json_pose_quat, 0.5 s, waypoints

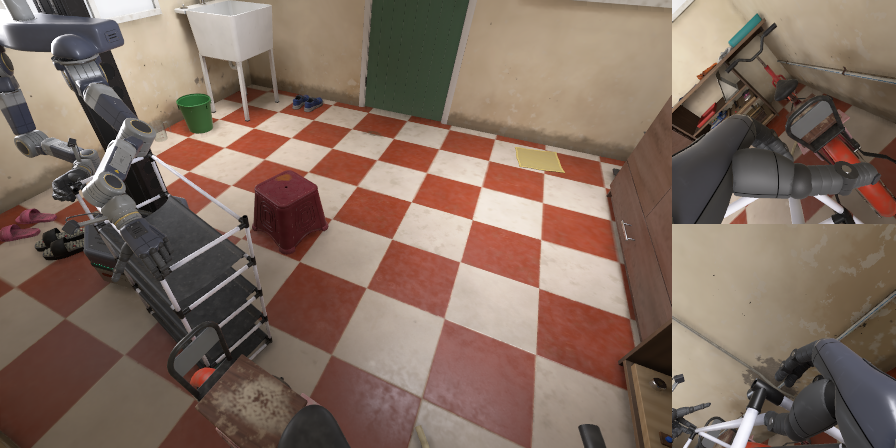R 323 233 717, 44 90 0, 90 -44 0, 37, tips 15 20 125, 23 71 126, 6 72 126, -10 40 66, -21 39 60. L 545 744 736, 10 22 -97, -38 -89 -24, 46, tips 92 1 98, 21 -61 125, 5 -60 123, -10 -41 66, -21 -39 60. Base. Camera 935 1320 1392, -71 -20 -67, -29 96 1
{"right": {"position": [0.323, 0.233, 0.717], "rotation": [0.377, -0.600, -0.373, -0.599], "gripper": 0.037, "thumb": [0.015, 0.020, 0.125], "index": [0.023, 0.071, 0.126], "middle": [0.006, 0.072, 0.126], "ring": [-0.010, 0.040, 0.066], "little": [-0.021, 0.039, 0.060]}, "left": {"position": [0.545, 0.744, 0.736], "rotation": [0.121, -0.972, 0.200, -0.025], "gripper": 0.046, "thumb": [0.092, 0.001, 0.098], "index": [0.021, -0.061, 0.125], "middle": [0.005, -0.060, 0.123], "ring": [-0.010, -0.041, 0.066], "little": [-0.021, -0.039, 0.060]}, "base": [0.000, 0.000, 0.000]}

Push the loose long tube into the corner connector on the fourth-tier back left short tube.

{"right": {"position": [0.319, 0.237, 0.698], "rotation": [0.380, -0.587, -0.395, -0.596], "gripper": 0.034, "thumb": [0.015, 0.022, 0.124], "ring": [-0.010, 0.040, 0.065], "little": [-0.021, 0.039, 0.059]}, "left": {"position": [0.544, 0.741, 0.781], "gripper": 0.043, "thumb": [0.092, 0.000, 0.098], "index": [0.021, -0.058, 0.124], "middle": [0.005, -0.056, 0.121], "ring": [-0.010, -0.041, 0.065], "little": [-0.022, -0.040, 0.060]}}
